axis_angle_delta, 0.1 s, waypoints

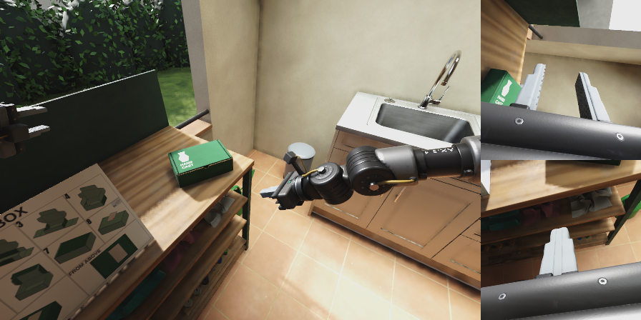R 564 -49 1039, 40 65 -64, 85 -52 0, 0. L 593 541 1254, 96 0 -26, 26 -21 94, 40. Base. Head 3 39. Camera 137 5 1511, 78 4 -63, 5 -100 0

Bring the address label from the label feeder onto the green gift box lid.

right position: -0.2 0.0 0.1; rotation: 0.05 -0.10 -0.99 0.6; gripper: 0.0
left position: -0.1 0.0 0.1; rotation: 0.93 0.33 -0.17 0.2
base: -1.8 -0.1 6.8
head: -0.9 0.0
